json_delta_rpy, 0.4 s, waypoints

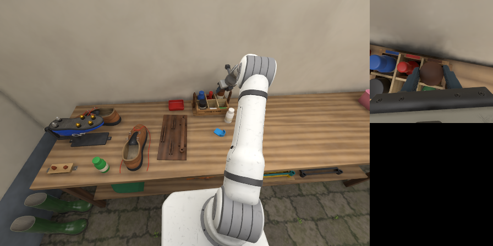R 801 -177 130, 47 13 -87, 26 -96 0, 50. Base. Head -5 50. Camera 1 143 761, 64 -6 -77, -9 -100 0

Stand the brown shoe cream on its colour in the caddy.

{"arm": {"position": {"x": -0.7, "y": 0.1, "z": -21.0}, "grip": 0.41}, "base": {"forward": 0.2, "left": 0.0, "turn_left": 0.0}}
